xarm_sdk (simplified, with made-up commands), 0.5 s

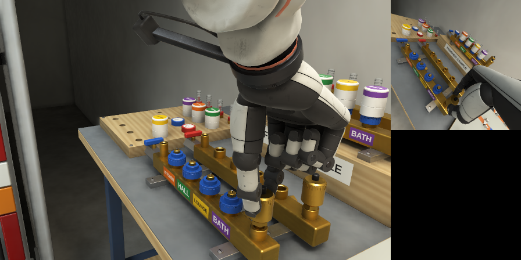R 481 -438 973, -2 2 -100, 98 19 -1, 14, tips 22 41 176, 22 88 177, 9 64 89, -14 61 79, -31 60 72. Base. Camera 153 -672 1202, 62 70 -34, 75 -66 2
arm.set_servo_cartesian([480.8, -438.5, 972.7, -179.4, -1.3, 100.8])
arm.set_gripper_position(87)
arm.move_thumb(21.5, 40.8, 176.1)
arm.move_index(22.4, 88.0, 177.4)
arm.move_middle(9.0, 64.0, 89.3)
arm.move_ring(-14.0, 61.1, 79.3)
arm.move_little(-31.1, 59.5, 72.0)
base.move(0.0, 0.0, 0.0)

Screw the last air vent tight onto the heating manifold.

arm.set_servo_cartesian([480.9, -438.9, 972.0, -180.1, -0.3, 78.9])
arm.set_gripper_position(0)
arm.move_thumb(23.1, 54.7, 172.7)
arm.move_index(24.1, 75.3, 173.6)
arm.move_middle(8.9, 63.7, 89.7)
arm.move_ring(-14.2, 61.4, 78.9)
arm.move_little(-30.5, 59.5, 72.0)
